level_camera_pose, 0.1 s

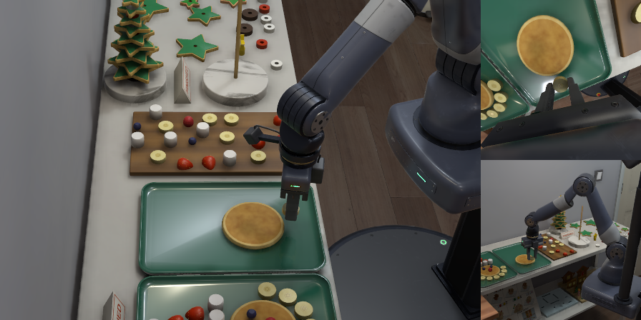R 146 1022 999, 1 100 1, 12 -1 99, 29. Base. Camera 1081, 4 68 74, 100 -5 0
R537756500501600501512499599029 B500500500

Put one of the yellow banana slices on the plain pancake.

R538758493500600501515499599028
